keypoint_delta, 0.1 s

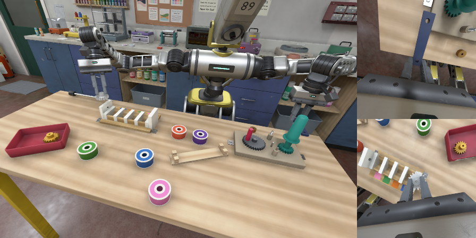R -295 287 597, 16 90 -40, -93 0 -38, 18. L 488 334 537, 0 100 0, -97 0 26, 21. Base. Camera 411, 3 56 83, 100 -5 0

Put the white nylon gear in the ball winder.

R548500485492500498527500508 L500500500520500495480500505
